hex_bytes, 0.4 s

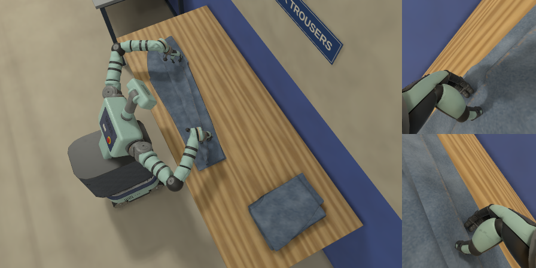R -20 1684 790, -14 98 -11, 78 18 60, 30, tips 13 18 104, 18 61 105, 4 61 105. L -216 1687 1413, -7 100 -2, -93 -7 -37, 29, tips 13 -18 104, 18 -60 105, 4 -60 105. Base. Camera 1710, -2 90 45, 100 3 0

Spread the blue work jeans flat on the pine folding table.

8037C980D800800800C437FE84B7FF8007BA7F78007B580180C8347FF800800800C877FC7AA80480084D800800866807800800800
